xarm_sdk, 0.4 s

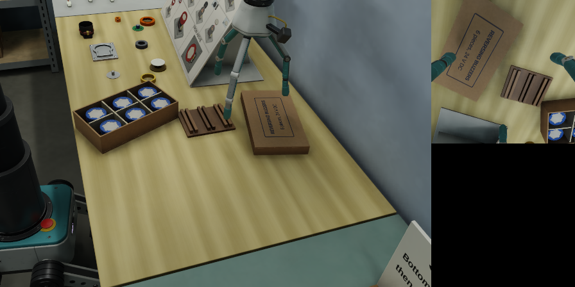R 591 -136 88, -3 0 -100, -100 5 3, 172, tips 0 -92 199, 80 46 199, -80 46 199. Base. Camera 370 -902 624, 16 74 -66, 98 -16 6
arm.set_servo_cartesian([590.5, -136.3, 88.4, 178.4, 0.1, -92.7])
arm.set_gripper_position(835)
arm.move_thumb(0.0, -92.5, 199.3)
arm.move_index(79.7, 46.3, 199.5)
arm.move_middle(-80.0, 45.8, 199.3)
base.move(0.0, 0.0, 0.0)

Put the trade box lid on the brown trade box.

arm.set_servo_cartesian([642.9, -143.9, 72.1, 179.9, 0.0, -93.6])
arm.move_thumb(0.0, -92.3, 199.2)
arm.move_index(79.7, 46.4, 199.4)
arm.move_middle(-80.1, 45.8, 199.2)
base.move(0.1, 0.0, 0.0)
